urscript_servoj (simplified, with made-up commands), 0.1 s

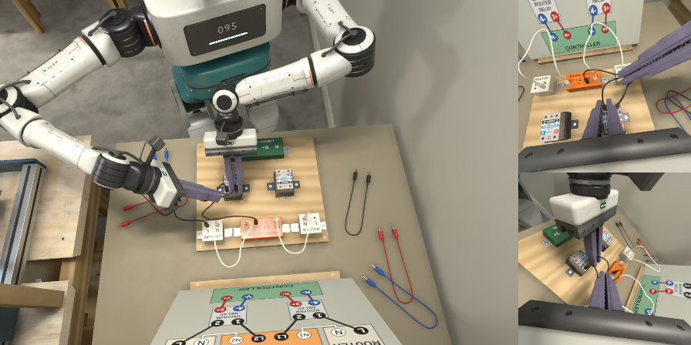R joints 89 69 -89 111 -63 53 -78, 470 -165 146, 21 67 -71, 88 18 43, 2. L joints 100 1 -102 105 -118 76 -86, 448 -104 89, 53 -16 -83, -29 -96 0, 10. Torso joints 304. Base. Camera 780 -145 930, -38 13 -91, 36 93 -2
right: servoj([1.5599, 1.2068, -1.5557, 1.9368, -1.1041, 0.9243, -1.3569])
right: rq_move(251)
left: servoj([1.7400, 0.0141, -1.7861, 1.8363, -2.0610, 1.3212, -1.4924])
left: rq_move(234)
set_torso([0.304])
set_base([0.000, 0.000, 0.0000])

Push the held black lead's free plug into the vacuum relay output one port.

right: servoj([1.5588, 1.2046, -1.5553, 1.9317, -1.1014, 0.9257, -1.3600])
right: rq_move(247)
left: servoj([1.7229, 0.0092, -1.8035, 1.8270, -2.0750, 1.3089, -1.4895])
left: rq_move(255)
set_base([0.000, 0.000, 0.0001])
